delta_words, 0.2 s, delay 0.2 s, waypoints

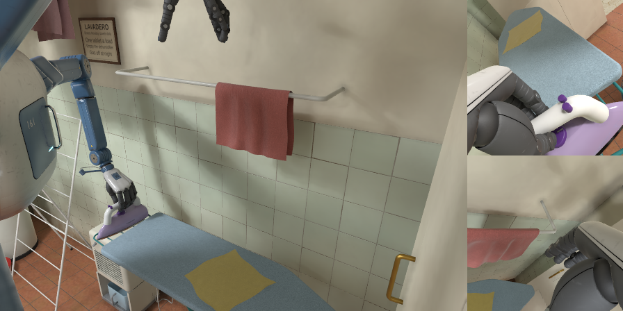R -114 36 933, 0 100 0, 98 0 20, 136, tips 21 -15 175, 30 148 177, 6 149 178, -18 150 173, -40 147 146. L -579 872 1368, 0 100 1, -83 0 56, 0, tips 21 -59 175, 31 -80 177, 6 -73 176, -18 -81 172, -39 -92 155. Camera 1842, 0 39 92, 100 0 0

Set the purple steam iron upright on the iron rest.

R right 0 tipaway 0 L up 4 cw 1t500474489i498517494m501504498r500502499l500504499
